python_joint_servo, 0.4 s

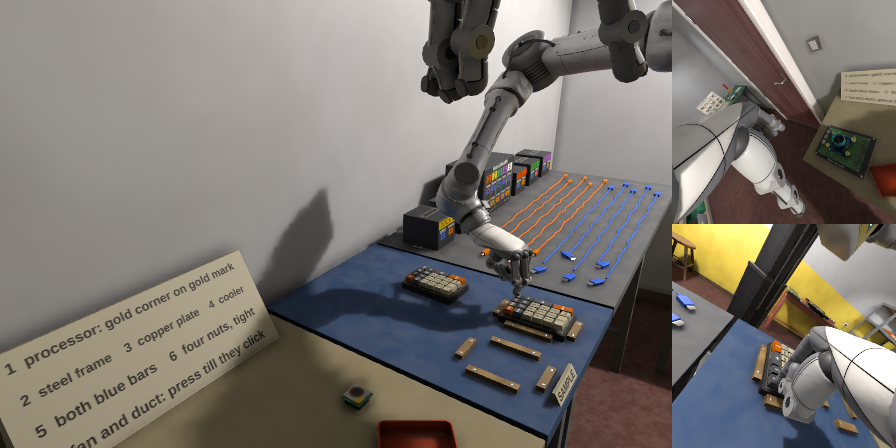R joints 8 85 -51 108 130 -59 -117, 266 -422 42, -8 21 -97, -33 92 23, 0, tips 22 47 87, 19 50 134, 7 47 81, -11 43 71. L joints 98 46 -63 85 -108 88 -121, 671 49 523, 0 0 -100, -100 0 0, 104, tips 9 10 133, 25 -112 135, 6 -113 135, -11 -113 131. Torso joints 862. Base. Camera 874 288 542, -28 -89 -36, -95 32 -4
right.servo_j([0.140, 1.486, -0.893, 1.890, 2.260, -1.028, -2.037])
right.gripper.move(0.000)
right.move_thumb(0.022, 0.047, 0.087)
right.move_index(0.019, 0.050, 0.134)
right.move_middle(0.007, 0.047, 0.081)
right.move_ring(-0.011, 0.043, 0.071)
left.servo_j([1.710, 0.802, -1.094, 1.485, -1.893, 1.535, -2.112])
left.gripper.move(0.104)
left.move_thumb(0.009, 0.010, 0.133)
left.move_index(0.025, -0.112, 0.135)
left.move_middle(0.006, -0.113, 0.135)
left.move_ring(-0.011, -0.113, 0.131)
torso.move(0.862)
base.move(0.000, 0.000, 0.000)

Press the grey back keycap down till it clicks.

right.servo_j([0.139, 1.474, -0.891, 1.875, 2.251, -1.032, -2.038])
right.move_thumb(0.023, 0.047, 0.087)
right.move_index(0.019, 0.052, 0.135)
right.move_middle(0.007, 0.047, 0.080)
left.servo_j([1.711, 0.794, -1.096, 1.472, -1.894, 1.534, -2.118])
torso.move(0.861)
